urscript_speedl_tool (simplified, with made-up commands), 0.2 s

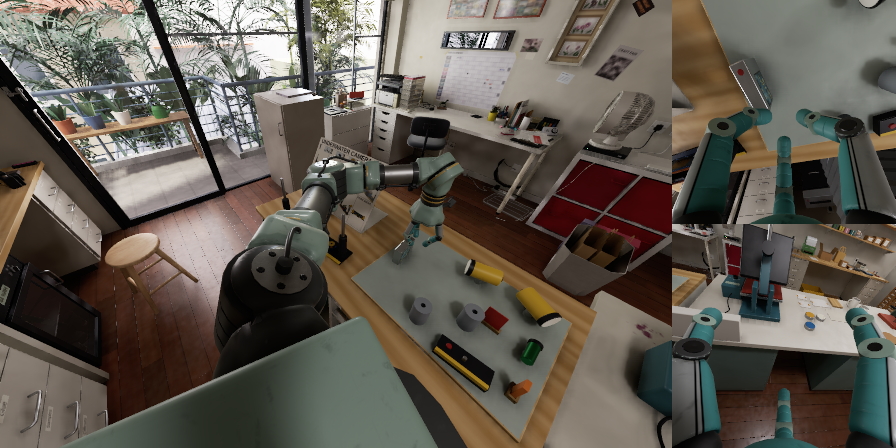R 444 387 -483, 83 29 47, 41 25 -88, 142, tips 0 -82 147, 71 41 147, -71 41 147. L 257 504 499, 0 100 1, 82 1 -57, 33, tips 0 25 147, 21 -12 147, -22 -12 147. Base. Head 66 41. Camera 666, 0 66 75, 100 0 0

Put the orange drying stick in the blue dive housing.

right: speedl(in_tool([0.000, 0.000, 0.000, 0.00, 0.00, 0.00]), a=5)
right: rq_move(0)
right: set_thumb([0.000, 0.000, 0.000])
right: set_index([0.000, 0.000, 0.000])
right: set_middle([0.000, 0.000, 0.000])
left: speedl(in_tool([-0.109, 0.206, 0.024, -0.01, -0.02, 0.18]), a=5)
left: rq_move(195)
left: set_thumb([0.000, 0.000, 0.000])
left: set_index([0.000, 0.000, 0.000])
left: set_middle([0.000, 0.000, 0.000])
set_base([0.000, 0.000, 0.00])
set_head([0.00, 0.00])
